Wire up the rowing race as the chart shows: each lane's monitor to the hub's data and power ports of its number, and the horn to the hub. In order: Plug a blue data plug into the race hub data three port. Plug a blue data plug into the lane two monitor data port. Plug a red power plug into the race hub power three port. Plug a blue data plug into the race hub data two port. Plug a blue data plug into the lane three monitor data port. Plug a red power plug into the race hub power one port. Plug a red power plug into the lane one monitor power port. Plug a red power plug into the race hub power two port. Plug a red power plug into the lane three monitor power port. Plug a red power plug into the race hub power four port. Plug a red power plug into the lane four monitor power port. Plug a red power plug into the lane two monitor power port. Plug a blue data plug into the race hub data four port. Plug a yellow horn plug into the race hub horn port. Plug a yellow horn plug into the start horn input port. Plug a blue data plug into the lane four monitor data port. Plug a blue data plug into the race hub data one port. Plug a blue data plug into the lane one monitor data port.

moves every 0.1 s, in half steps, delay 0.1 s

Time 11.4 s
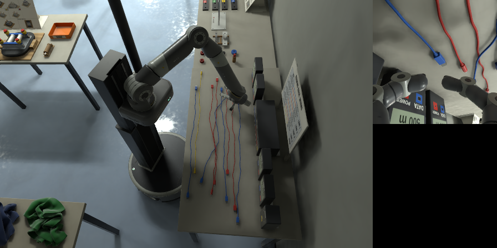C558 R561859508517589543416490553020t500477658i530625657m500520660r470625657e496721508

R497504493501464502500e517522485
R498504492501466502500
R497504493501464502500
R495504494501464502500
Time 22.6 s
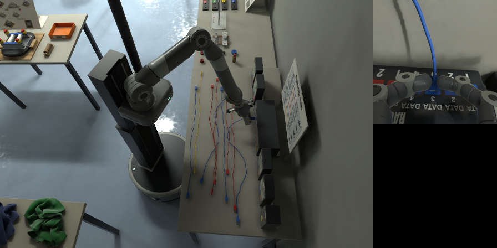C558 R573863474544590497508500600007t500483659i530626655m500513660r470626656e498717503

R519500498
R519498498501500497500
R521498497
hold
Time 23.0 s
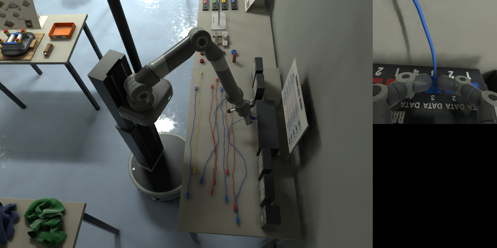C558 R575863474544590497508499600007t500483659i530626655m500513660r470626656e498717501

R510498498
R504498498
hold
R504498498
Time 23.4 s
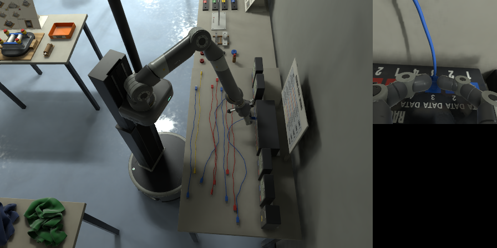C558 R575863474545589497508499600007t500483659i530626655m500513661r470626656e498718502

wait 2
R502500499t500510494m500484491
R499500498t500501500m500499500
R497498499t500498500m500501500
R493492499t500497500m500503500
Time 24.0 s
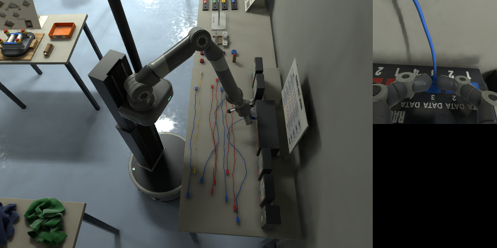C558 R574863474545589497508499600007t500483659i530626655m500513661r470626656e498718503

R481474502t500495500m500504500
R467456509501496502500t500494500m500508500
R457448520501484502500i500499501m500506499r500499501
R452454529500474500500t500498499
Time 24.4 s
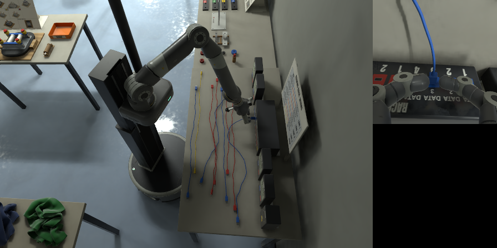C558 R569856475545589499505499600018t500478659i530626655m500519661r470626656e493709504

R458472537503470501500e470474521
R469492541503466501500i500499501e484492514
R473504541503464501500
R475504541503464501500
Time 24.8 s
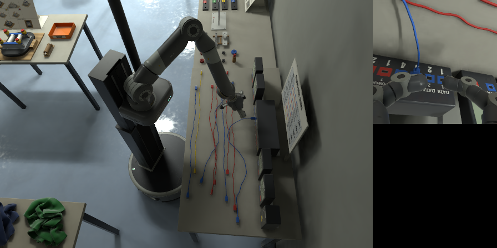C558 R561851484543589511480498598021t500477658i530625656m500521660r470625656e488705507

R475504541503466501500
R475504541504466503500
R475504541504464503500
R477504540503464501500e500504504
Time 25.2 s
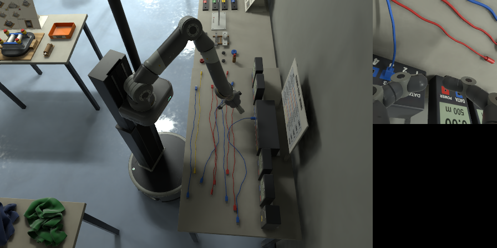C558 R555852494538590523454496589021t500477658i530625657m500521660r470625656e488705508

R476504542504464503500e501508506
R476504542504466503500
R477504540504466503500
R478504542503464501500
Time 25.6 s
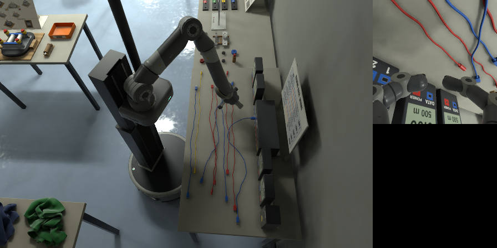C558 R549853503529589534432494573021t500477658i530625657m500521660r470625657e488706509

R478504542501464502500
R476504542502466504500
R476504542502466504500
R478504542502464504500
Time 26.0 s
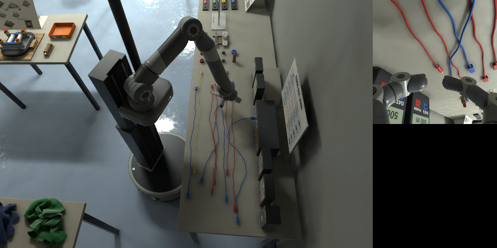C558 R545853512518589541416492554021t500477658i530625657m500521660r470625657e488707510

R478504543502464504500e497514517
R478504542501466502500
R476504542501466502500
R476506542502466504500
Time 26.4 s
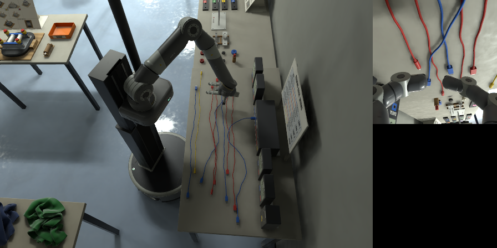C558 R539855523503589545404490526021t500477658i530625657m500521660r470625657e487711514

R480514542502468504500
R482522542501472502500
R487528537501478502500
R489530529501486502500
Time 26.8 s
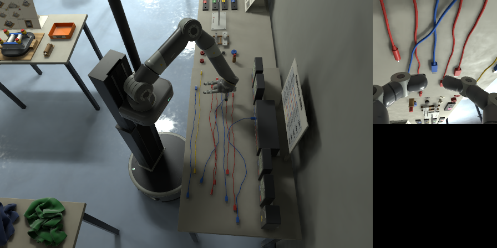C558 R534858532490589544401488503021t500477658i530625657m500521660r470625657e487716518

R496518515500494500500
hold
R500498500
hold
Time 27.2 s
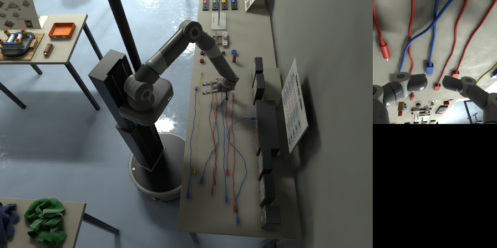C558 R533862535488589544401487498021t500477658i530625657m500521660r470625657e487719519

R501504502
R501520515500498500500
R501536526500496500500
R500542524
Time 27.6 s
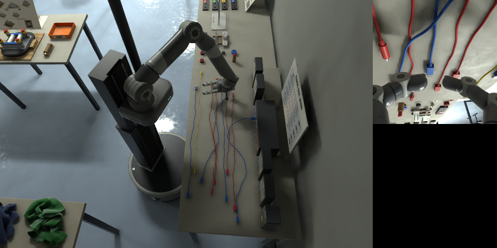C558 R533864537488589544401488498021t500477658i530625657m500521660r470625657e488720519

R501538517500498500500e503536512
R500530509e501530511
R499522503
R500514500
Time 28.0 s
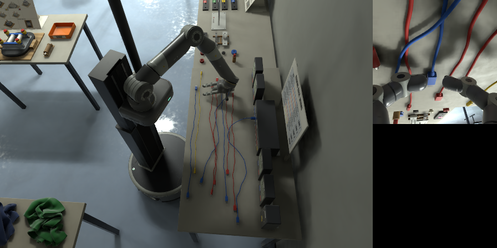C558 R533873541486589543401487496021t500477658i530625657m500521660r470625657e489729522

R499508498
R499504498
hold
hold
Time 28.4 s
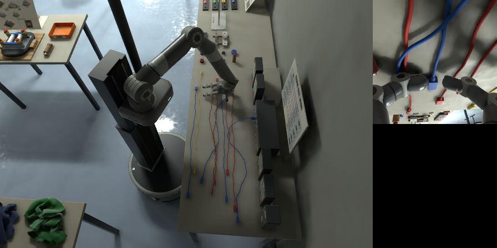C558 R533874541487589544401487496021t500477657i530625657m500521660r470625657e489730522

Rt500504501m500496500
Rm500495500
Rt500504500m500495500
Rt500504500m500495500
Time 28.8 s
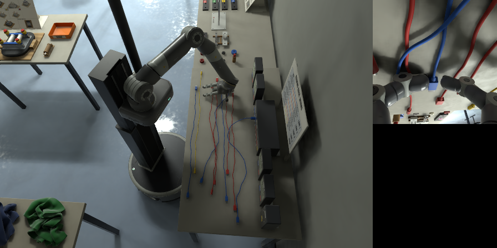C558 R534874541487589543401488496014t500480658i530625657m500517660r470625657e489730522

Rm500495500
Rt500503500m500495500
Rt500504500m500495500
Rt500499500m500499500
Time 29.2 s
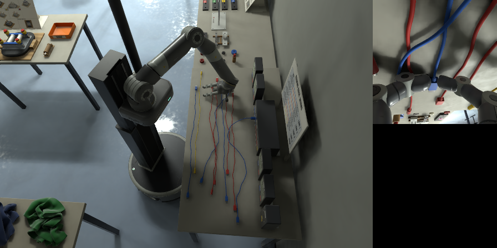C558 R534874541487589544401488496008t500482658i530625657m500513661r470625657e489730522

Rt500507496i500496503m500488493r500497502
R498502501t500513492i500493506m500478486r500494505
R498500501t500518489i500493506m500472480r500492506
R498494501i500492506r500492506
R498484501t500519488i500492506m500471480r500492506
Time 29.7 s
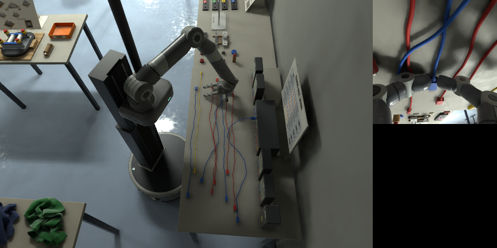C558 R533874541487589543401487496007t500482658i530618662m500513660r470619662e489730522

R500470500i500492506r500492505
R500458500i500492505r500492505
R500450500i500492505r500492505
R499452498i500492505r500492505
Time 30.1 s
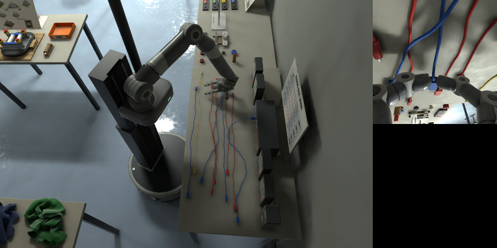C558 R533865541487589544401488496007t500482659i530607669m500512661r470608669e487722521

R500470500i500492505r500492505
Ri500492504r500492504
Ri500493503r500492504
hold
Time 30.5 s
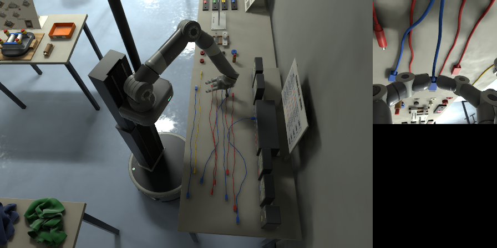C558 R533861541487589543401487496007t500482659i530599674m500512661r470600674e486719521

Ri500497502r500496502
Ri500513493r500513493
Ri500517490r500517491
Ri500516490r500516490
Ri500516489r500516489
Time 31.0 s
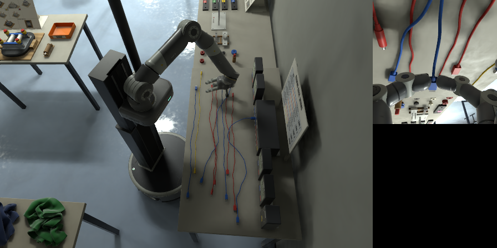C558 R533861541487589543401487496007t500482659i530608669m500512661r470609669e486719521

Ri500513490r500515488
Ri500511492
Ri500507494r500505495
Rr500505495
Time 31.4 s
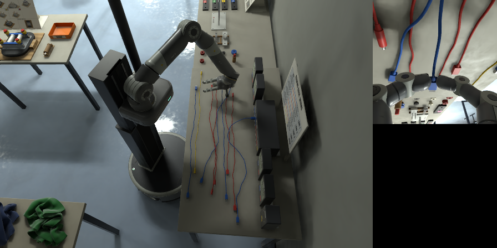C558 R533861541487589544401487496007t500482659i530624658m500512661r470622659e486719521

hold
hold
R505498497499510498500
R510496498499520498500
R514494498501526497500
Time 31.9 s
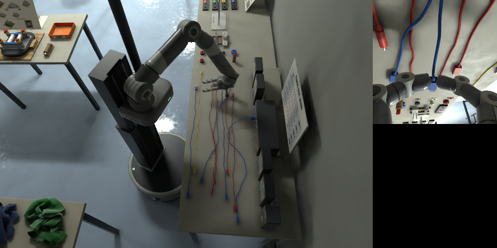C558 R534861541490589544401488501007t500482659i530626656m500512661r470624658e485718521

R516492497501532497500
R518492496499534498500e489486505
R519492498499534498500
R519494498498534496500
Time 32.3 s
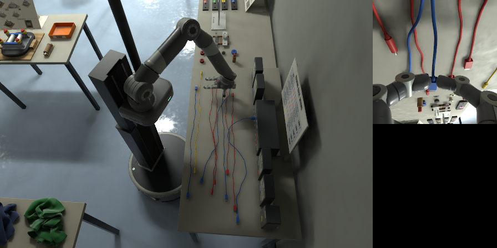C558 R538860540502589545404489525007t500482659i530626656m500512661r470624658e484715521

R519494498498534496500
R519494498498534496500
R519494498498534496500
R519492498498534496500
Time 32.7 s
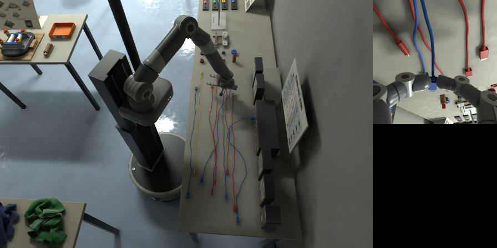C558 R542859540514590542412491547007t500482659i530626656m500512661r470624658e482713521

R518494496499536498500
R516494497499534498500e482496513
R519494498498534496500
R520494500496534497500
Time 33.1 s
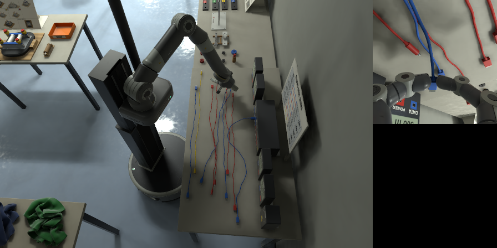C558 R547857539527589535430493571007t500482659i530626656m500512661r470624658e478711524

R519494498497534499500
R520494495499534498500
R520494495498534496500
R518496496496534497500
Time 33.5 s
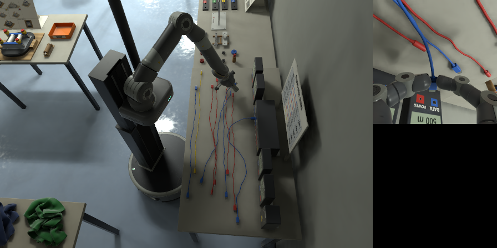C558 R552856538537590526452495587007t500482659i530626656m500512661r470624658e475710525

R518496496497536499500
R519496493497536499500
R519498493497534499500
R518500491496534500500
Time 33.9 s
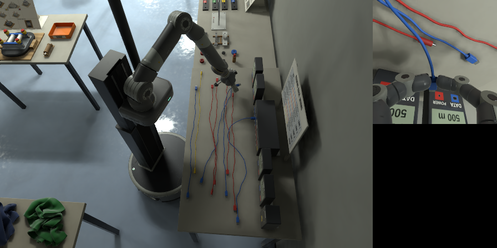C558 R556855536543590513477497597007t500482659i530626656m500512661r470624657e476709524

R518504487496534500500
R523514487497530499500
R525524488497526499500
R528532489498520501500
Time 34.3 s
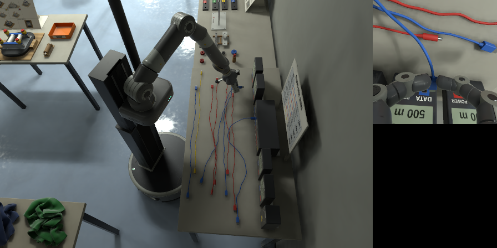C558 R561858533544590500502499600007t500482659i530626656m500512661r470624657e482712521

R525532493500510500500
R515520495
R504504500
hold
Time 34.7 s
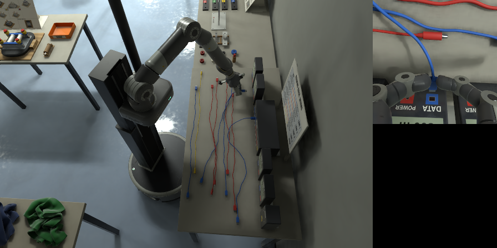C558 R566863532544590496509500600007t500482659i530626656m500512661r470624657e485717520

hold
R518498496500502500500
R533498495
R539500495
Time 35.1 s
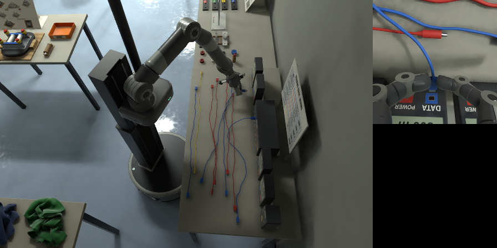C558 R568863532544590495510500599007t500482659i530626656m500512661r470624657e488718517

R538500496
R528500498
R522500499
R517498499
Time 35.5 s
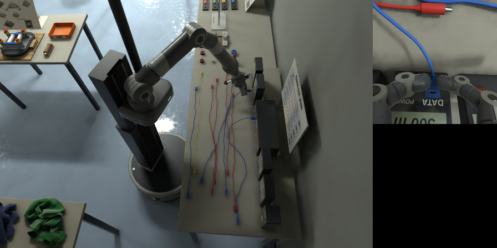C558 R575863531544590495510500599007t500482659i530626656m500512661r470624657e493720511

R513498499
R514498496
R514500498
R510500498
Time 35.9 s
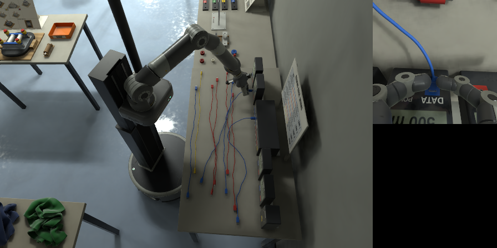C558 R578863531544590496510500600007t500482659i530626656m500512660r470624657e495721510

hold
hold
hold
R510500498
R514500498
